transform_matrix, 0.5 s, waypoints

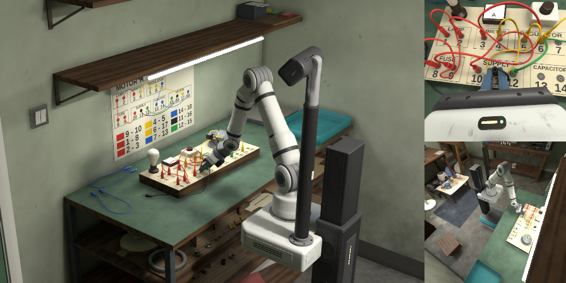R 598 -127 68, 65 9 -76, 14 -99 0, 12. Base. Camera -1008 1899 1337, 56 -73 -40, -79 -61 1
matrix: 0.748 0.143 0.648 0.598 0.111 -0.990 0.090 -0.127 0.654 0.005 -0.756 0.068; gripper: 0.012
base: 0.000 0.000 0.000

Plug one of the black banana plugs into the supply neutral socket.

matrix: 0.757 0.142 0.638 0.598 0.111 -0.990 0.089 -0.127 0.644 0.004 -0.765 0.058; gripper: 0.000
